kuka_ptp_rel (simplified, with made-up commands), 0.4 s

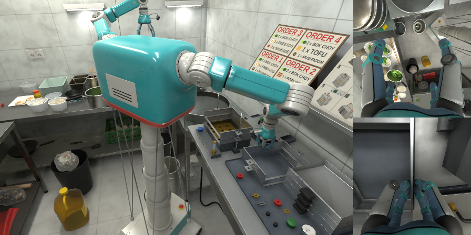R joints 35 73 -70 94 73 -55 24, 365 -462 66, 0 0 -100, 99 14 0, 2, tips 0 -8 122, 7 0 123, 0 7 123, -9 0 123. L joints 85 88 -54 99 -70 112 -54, 397 415 536, 0 0 -100, 0 -100 0, 126, tips 0 73 123, 73 0 123, 0 -73 123, -73 0 123. Torso joints 658. Base. Camera -541 -649 746, 65 56 -52, 65 -76 -2

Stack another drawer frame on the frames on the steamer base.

R: PTP_REL {A1 1.43, A2 4.26, A3 1.70, A4 5.36, A5 2.03, A6 -2.93, A7 1.22}
R: GRIP(0.0)
L: PTP_REL {A1 -0.05, A2 0.08, A3 0.00, A4 0.01, A5 0.01, A6 -0.05, A7 -0.08}
